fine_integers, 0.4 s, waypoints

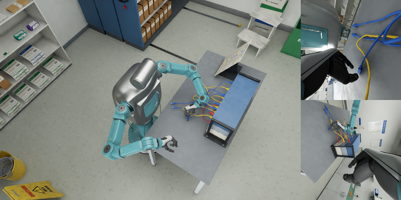R 515 -270 1190, 65 0 -76, 1 100 1, 14, tips 15 26 124, 15 68 126, 6 44 74. L 413 144 844, 21 -52 -83, 93 38 0, 11, tips 16 -28 124, 16 -63 124, 6 -44 74. Base. Camera 734 -658 2526, -36 39 -85, 82 57 -9
51480,-27012,118966,131,24314,76,1426,1534,2639,12433,1543,6761,12573,646,4368,7418,41261,14428,84368,14594,21686,-4534,1062,1572,-2797,12381,1570,-6344,12450,628,-4374,7371,0,0,0

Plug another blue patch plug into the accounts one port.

51475,-27007,118974,129,24313,76,1421,1563,2664,12429,1549,6739,12534,643,4376,7437,41201,14545,81497,14597,21623,-4466,923,1531,-2833,12494,1525,-6486,12516,635,-4318,7475,14,-1,-3
